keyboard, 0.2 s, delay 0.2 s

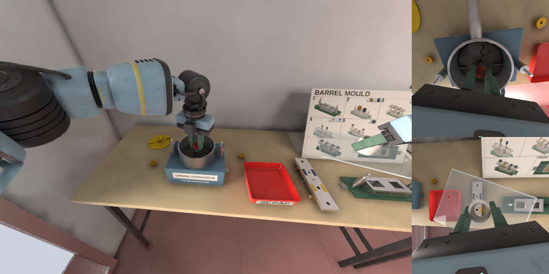R 431 246 272, -5 88 47, 99 -2 14, 41. L -33 331 367, 0 100 0, 91 0 -41, 20. Base. Head 2 39. Camera 467, 0 63 78, 100 0 0

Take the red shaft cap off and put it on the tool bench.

R> x10 L> a5 r19 s1 q1 x20
